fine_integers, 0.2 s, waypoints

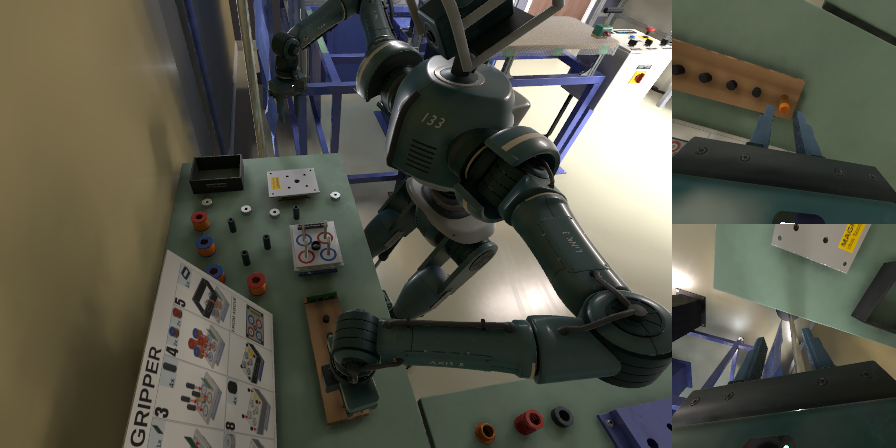R 258 -431 156, 0 0 -100, 95 30 0, 50. L 430 369 89, 0 0 -100, 13 99 0, 28. Base. Camera 554 527 728, -31 -61 -73, -91 41 4
25784,-43070,15625,-18603,-25310,-38,4961,43046,36930,8941,-1972,-31307,-56,2792,0,0,0

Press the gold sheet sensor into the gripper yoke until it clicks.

25776,-43088,15634,-18603,-25309,-36,4961,42946,36944,6441,-1972,-31315,-49,2791,3,2,0
